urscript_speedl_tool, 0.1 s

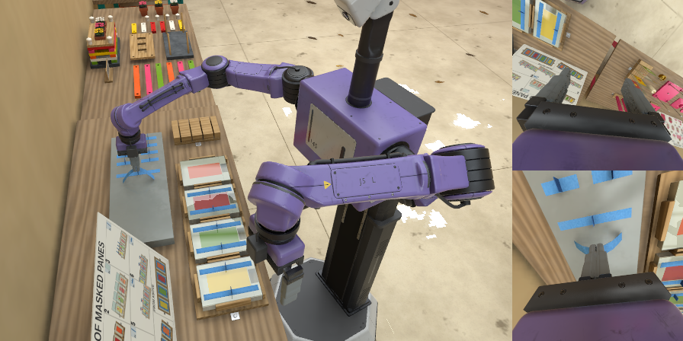R -395 982 1073, -2 100 -1, 97 2 23, 1. L 44 631 415, 0 100 0, 50 0 -87, 94. Base. Camera 1054, 2 68 73, 100 -2 0

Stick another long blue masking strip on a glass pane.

speedl(in_tool([-0.025, 0.186, -0.027, 0.00, 0.00, 0.00]), a=5) # right
rq_move(255) # right
speedl(in_tool([0.000, 0.000, 0.000, 0.00, 0.00, 0.00]), a=5) # left
rq_move(0) # left
set_base([0.000, 0.000, 0.00])
